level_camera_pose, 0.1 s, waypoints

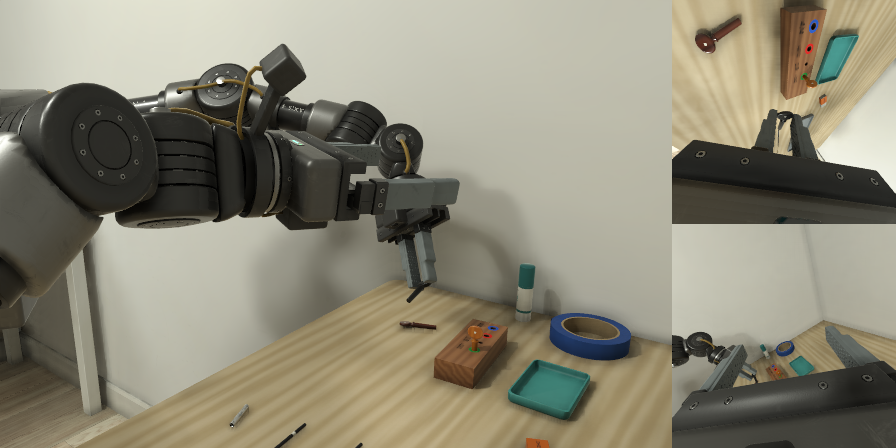R 59 80 494, 88 7 47, 46 13 -88, 110. L 124 277 758, 11 79 -60, 59 -54 -60, 20. Camera 392, 0 25 97, 100 0 0
R515520374588507547546513412110 L531569440511579440559446440020

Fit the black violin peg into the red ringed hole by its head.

R515520373 L536566439520576439530436429011
